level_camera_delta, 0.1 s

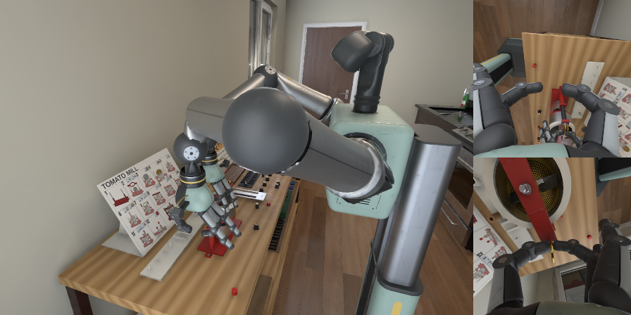R -79 473 793, 7 100 -3, 83 -8 -56, 2, tips 0 -12 129, 23 79 145, 0 8 130, -23 78 145. L -99 422 549, 1 100 1, -94 0 33, 27, tips 0 23 129, 23 -100 131, 0 -21 131, -23 -102 129. Base. Camera 676, 0 36 93, 100 -1 0

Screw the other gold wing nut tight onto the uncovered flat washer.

R501498498500500501507t500495500i500502499m500505500r500502499 L500500500500500500501t500500500i500497497m500500500r500500500 B500500500
